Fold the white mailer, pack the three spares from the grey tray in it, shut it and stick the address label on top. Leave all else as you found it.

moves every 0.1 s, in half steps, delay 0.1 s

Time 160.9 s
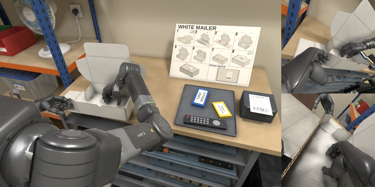C538 R456650427499600501407499536041t514521624i521576626m504578625r487578622l473580609e503618350 L402643415591537479479494402051t515487625i521420625m504420625r487420622l473417609e291600365

Rt503496501 L567502520t500499500i500499500m500501500r500501500l500501500
Rt503495501 L572502499502494500500
Rt503494501i499501500 L560504486500492500500t500495500i500503500m500504500r500504500l500503500
Rt504494501 L540504486t500496499i500502500m500501500l500504500
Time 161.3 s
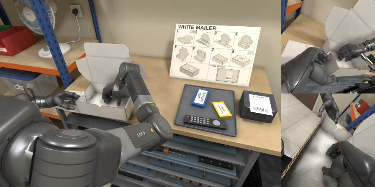C538 R456650428500600501407499535041t514521624i521576625m504578625r487578622l473580609e503618350 L414642420590537478478495403050t515486625i521422625m504420625r487420622l473418609e298599379

Rt504493501i499502500 L524504491t500492499i500505500m500502500r500506500l500506500
Rt504492501 L516504493t500493499i500505500m500502500r500505500l500506500
Rt504491501 L516504493i500504500
Rt505490501i500503500m499501500 L513504497500504500500t500496500i500505500m500503500r500504500l500504500
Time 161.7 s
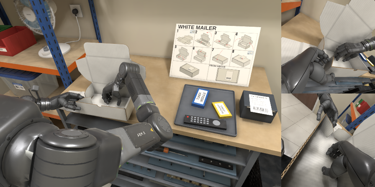C538 R456650428500600501406499535041t514520624i521576625m504577625r487578622l473580609e503618350 L419643418591537480481495402039t515478624i521425625m504423625r487426622l473424609e302599383

Rt505489501 L511504498500508500500t500496500m500503500r500504500l500504500
L508504502500510502500i500504499m500503499r500504500l500504500
Rt505488502i499504501 L506504501500510502500t500496499i500504499m500504499r500504500l500504500
Rt505487502 Li500504500m500503500
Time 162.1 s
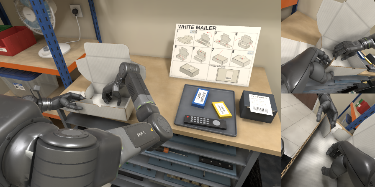C538 R456650428500600501406500535042t514520624i521576625m504577625r487578622l473580609e503618350 L421643417590537476476494403031t515474624i521430625m504427625r487431622l472429609e303599384

Lt500497499i500503500
Rt505486501i500504501 Lt500498500m500501500r500501500l500501500
Rt505485501m501500500 Lt500497500i500503499m500502500r500502500l500502500
Rt505484501
Rt505484501 L504502501t500496499i500503499m500502500
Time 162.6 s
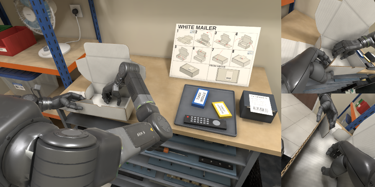C538 R455650428500600502406499535043t515519624i521577626m504578625r487578622l473580609e503618351 L421643417589537474474494404026t515472624i521432625m504431625r487435622l472433609e303599384

Rt505483500i500505500 Lt500495499i500503500r500501500l500501500
Rt505482500
Lt500495499i500503500m500501500r500501500l500501500
Rt504483500i501506500 Ll500501500
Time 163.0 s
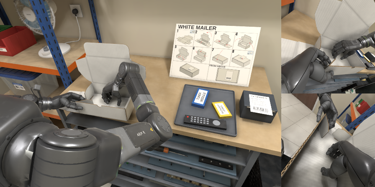C538 R455650428500600502407499535045t516517624i521576625m504578625r487578622l473580609e503618351 L421643417589537474474494404024t515472624i521434625m504432625r487436622l472434609e303599384

L502504502500498500500t500498500i500501500
L500504502500492500500t501500500i500499500
Rt501494501i500501500 L498502502500490500500t500501500m500498500r500499500l500498500
Rt499505500i500497500m500498500 L498502502500490500500t500499500i500501500m500499500r500499500l500499500
